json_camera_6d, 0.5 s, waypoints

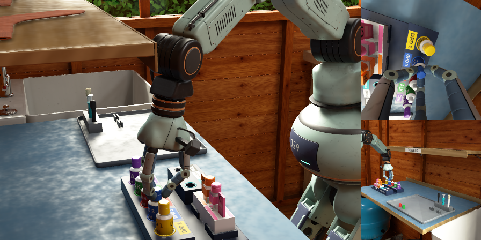R -44 130 935, -14 95 26, -99 -12 -10, 15, tips 0 -15 147, 13 8 147, -14 7 147. Base. Camera 512, -1 -95 -32
{"arm": {"position": [-0.044, 0.130, 0.935], "rotation": [0.069, 0.276, -0.959, -0.988, -0.115, -0.104], "gripper": 0.015, "thumb": [0.000, -0.015, 0.147], "index": [0.013, 0.008, 0.147], "middle": [-0.014, 0.007, 0.147]}, "base": [0.000, 0.000, 0.000]}

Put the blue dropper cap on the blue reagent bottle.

{"arm": {"position": [-0.044, 0.112, 0.932], "rotation": [0.069, 0.276, -0.959, -0.988, -0.115, -0.104], "gripper": 0.033, "thumb": [0.000, -0.024, 0.147], "index": [0.021, 0.012, 0.147], "middle": [-0.021, 0.012, 0.147]}, "base": [0.000, 0.000, 0.000]}
